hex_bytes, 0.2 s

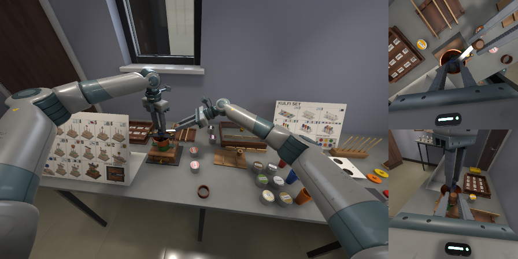R -90 419 559, -89 45 -1, -1 1 100, 27. L -182 423 550, 0 100 0, 84 0 -54, 40. Base. Camera 639, 0 62 79, 100 0 0

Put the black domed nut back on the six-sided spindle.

800800800800800800FF98007FB7FF8037FC282B06800800800
